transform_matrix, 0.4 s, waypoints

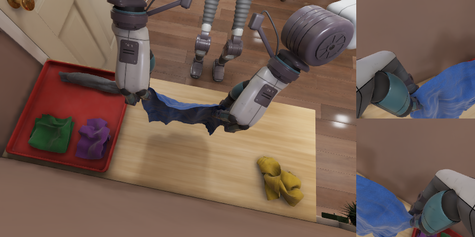R 785 -277 309, -1 0 -100, 100 -4 -1, 0, tips 20 53 152, 31 64 155, 6 60 154. L 801 -78 280, -7 -34 -94, -99 16 1, 0, tips 20 -50 153, 30 -62 155, 4 -59 153. Base. Camera 980 -177 765, -29 -1 -96, -14 99 3
right matrix: 0.044 0.999 -0.006 0.785 0.999 -0.044 0.001 -0.277 0.001 -0.006 -1.000 0.309; gripper: 0.000; thumb: 0.020 0.053 0.152; index: 0.031 0.064 0.155; middle: 0.006 0.060 0.154
left matrix: -0.147 -0.987 -0.066 0.801 -0.925 0.160 -0.345 -0.078 0.351 0.010 -0.936 0.280; gripper: 0.000; thumb: 0.020 -0.050 0.153; index: 0.030 -0.062 0.155; middle: 0.004 -0.059 0.153
base: 0.000 0.000 0.000

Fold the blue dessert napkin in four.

right matrix: -0.044 0.999 -0.007 0.786 0.999 0.044 -0.003 -0.284 -0.002 -0.007 -1.000 0.303; thumb: 0.026 0.086 0.136; index: 0.028 0.038 0.142; middle: 0.007 0.050 0.148
left matrix: -0.136 -0.990 -0.042 0.794 -0.962 0.142 -0.233 -0.074 0.236 0.008 -0.972 0.297; thumb: 0.026 -0.085 0.137; index: 0.028 -0.037 0.143; middle: 0.007 -0.050 0.149
